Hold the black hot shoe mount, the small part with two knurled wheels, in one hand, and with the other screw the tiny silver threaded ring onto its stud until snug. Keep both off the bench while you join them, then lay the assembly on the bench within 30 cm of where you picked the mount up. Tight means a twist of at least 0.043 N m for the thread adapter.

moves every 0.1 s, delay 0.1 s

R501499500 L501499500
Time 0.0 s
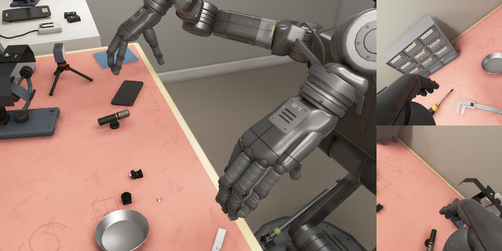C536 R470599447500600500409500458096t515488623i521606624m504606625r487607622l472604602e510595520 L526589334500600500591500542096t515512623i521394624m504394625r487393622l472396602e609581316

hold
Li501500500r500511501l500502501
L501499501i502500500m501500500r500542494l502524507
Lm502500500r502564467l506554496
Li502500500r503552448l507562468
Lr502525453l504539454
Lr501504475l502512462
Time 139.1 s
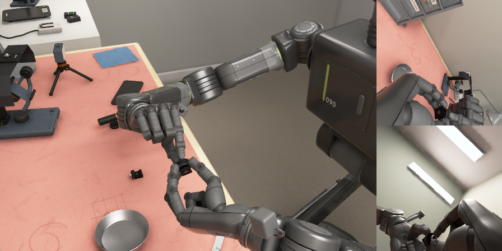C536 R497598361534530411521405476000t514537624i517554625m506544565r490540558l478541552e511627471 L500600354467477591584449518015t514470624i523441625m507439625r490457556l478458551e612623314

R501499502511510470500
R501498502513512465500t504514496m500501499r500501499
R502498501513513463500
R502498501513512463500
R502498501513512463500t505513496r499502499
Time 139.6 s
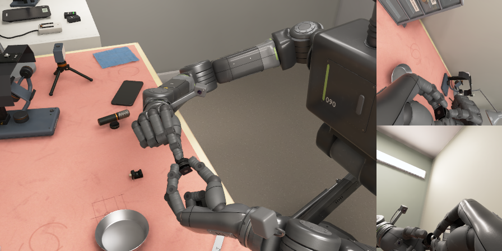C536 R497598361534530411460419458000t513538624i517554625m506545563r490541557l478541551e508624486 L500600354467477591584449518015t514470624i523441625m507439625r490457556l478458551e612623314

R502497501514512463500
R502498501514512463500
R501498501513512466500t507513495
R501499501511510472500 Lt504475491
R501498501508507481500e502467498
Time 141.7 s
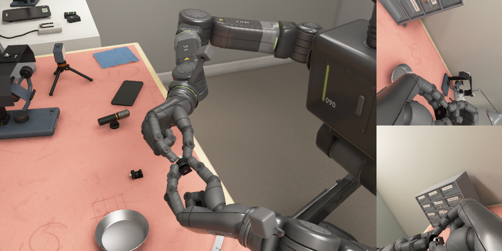C536 R497598361534530411413474458005t516533623i516560625m506545563r490543556l478541551e505593492 L500600354466477591584449518015t515470624i523441625m507439625r490457556l478458551e612623314

Ri499502501m500498505r500499503l501498505
R501499502499499503500m500499508r500498506l500499503
R502498501497497507500t500499501r500499505l501497504
R502498501494494516500r500500504l501498503
R502498501490492525500m500500502r500500502l501499503
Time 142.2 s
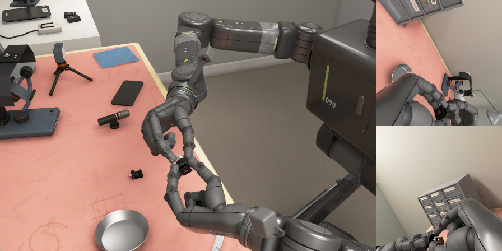C536 R498598361534530411416468457006t515532624i516562626m506543572r490540563l478539556e505595492 L500600354466477591584449518015t515470624i524441625m507439625r490457556l478458551e612623314

R501499501486488535500m500500502r500500502
R501499501483485543500
R499500502482485547500r500500502l500500501
R499501503482485548500r500500501e516553465
R500501503484487541500
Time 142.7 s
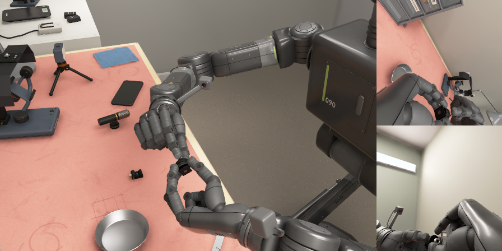C536 R498597361534530411467415458006t515531625i516562626m507543574r490540566l479538559e507622487 L499600354466477591584449518015t515470624i524441625m507439625r490457556l478458551e612623314

R501500502487489532500l500501501
R502499501492493519500
hold
R501498502
hold
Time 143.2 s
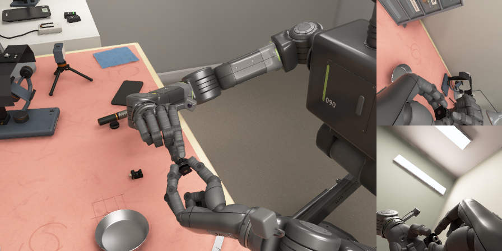C536 R497598361534530411507405470006t515531625i516562626m507543574r490540566l478539560e511629475 L500600354466477591584449518015t515470624i524441625m507439625r490457556l478458551e612623314

hold
Rt500506500i501493500
R500499501
Rt500506500i501493500
Rt500502499i501493499
Rt500506498i501494498l501500499
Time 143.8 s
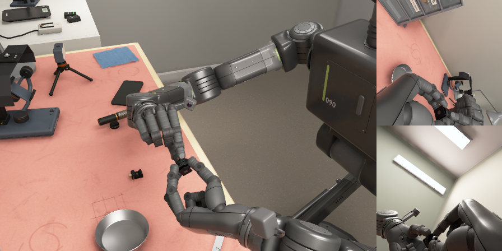C536 R497598361534530411506405470000t515535625i516556627m507543574r490540566l478539560e511629475 L500600354466477591584449518015t515470624i524441625m507439625r490457556l478458551e612623314

Rt500510497i501490496m500500497r500500497l501500497
Rt501514495i502489495
Rm500500497r500500497
Rt501513496i502487496m500500497r500500497l501500498
Ri501486495m500500497l501500498
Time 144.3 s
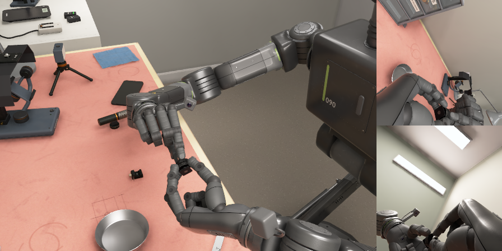C536 R497598361534530411506405470000t515537624i517556626m507543571r490540563l479539557e511629475 L500600354466477591584449518015t515470624i523441625m507439625r490457556l478458551e612623314

Rt501511497m500500497r500500497l501500498
Rm500500497r500500497l500500498
hold
Rt502519493i503482492m500500497r500501497l500500498
Rt503523491i504479490l500501498 Lt502475491m500510496
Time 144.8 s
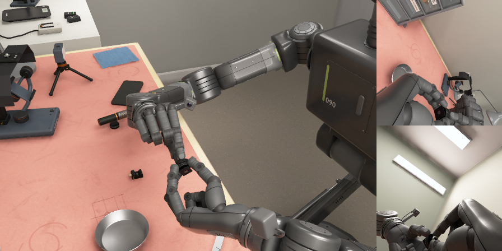C536 R497598361534530411506405470000t515536625i516555626m507543566r490540559l479539554e511629475 L500600354466477591584449518015t515470624i523441625m507439625r490457556l478458551e612623314

Ri504478490m500501498
Rm500501498r500501499l500501499
R501499501501501498500l500501499
R501499501503502493500
R501499501505504487500t505523491m500501499r499501499l500501499
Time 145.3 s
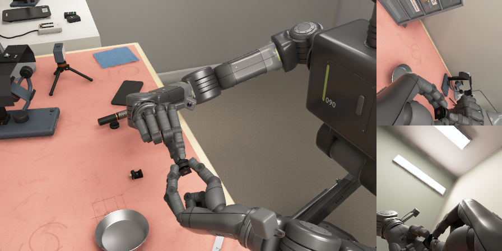C536 R497598361534530411505405470000t513537624i518553625m507544563r490541557l478541552e511629476 L500600354466477591584449518015t513469624i524441625m508438625r490457556l478458551e612623314

R500499501506506482500
R500499501507508479500t507522491i502481491r499501499
R500499501508508478500 Lt506476491m498512494
R501499501509508477500
R501498501509507478500t508522492i502480491r500501500
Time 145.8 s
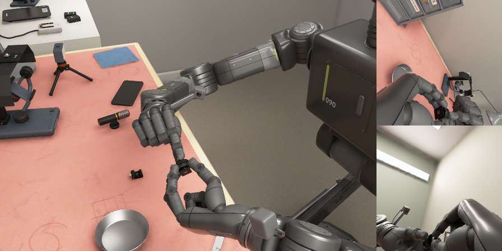C536 R497598361534530411474412461000t512537624i518553625m507545562r489542556l478542551e509628483 L500600354466477591584449518015t513469624i524441625m507438625r490457556l478458551e612623314

R501498501508507478500
R501499501508507478500
R501499501508507480500t510523491i504481492
R500499501507507483500
R499500501505505488500t498517492i503484492
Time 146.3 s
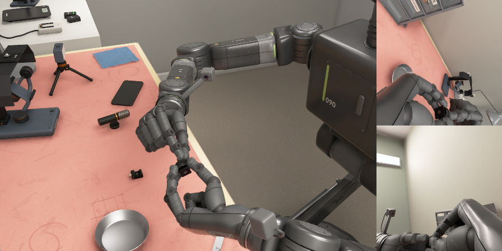C536 R497598361534530411437437455000t520542623i517549624m507545562r490543556l478542551e505610491 L500601354466477591584449518014t516469624i524441626m506439625r490457556l478458551e612623314

Rt497515494i503485493
Rt496511496i503488495m500500501
Rt495506498i502491496m500499501r500500501l501500501
Rt493501500i499495498m500499503r500499502l501499502
Rt492504498i495493497m500499504r500499503l501499503
